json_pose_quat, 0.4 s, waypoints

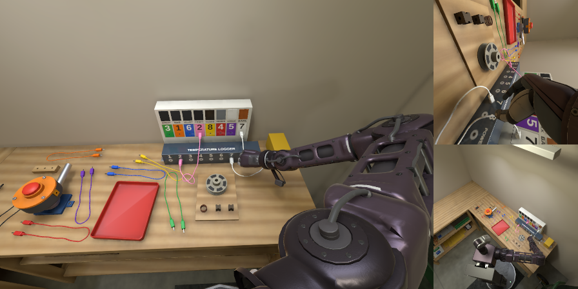R 407 -415 105, 54 -39 -74, 59 81 0, 13, tips 13 22 105, 13 57 105, 5 36 62, -8 34 55, -18 33 50. Base. Head -37 46. Camera 114 -52 672, 56 -42 -72, -60 -80 0
{"arm": {"position": [0.407, -0.415, 0.105], "rotation": [0.341, 0.291, 0.887, -0.109], "gripper": 0.013, "thumb": [0.013, 0.022, 0.105], "index": [0.013, 0.057, 0.105], "middle": [0.005, 0.036, 0.062], "ring": [-0.008, 0.034, 0.055], "little": [-0.018, 0.033, 0.050]}, "base": [0.000, 0.000, 0.000], "head": [-0.644, 0.803]}

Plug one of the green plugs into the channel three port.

{"arm": {"position": [0.408, -0.415, 0.078], "gripper": 0.012, "index": [0.013, 0.058, 0.105], "middle": [0.005, 0.037, 0.062], "little": [-0.018, 0.033, 0.049]}}
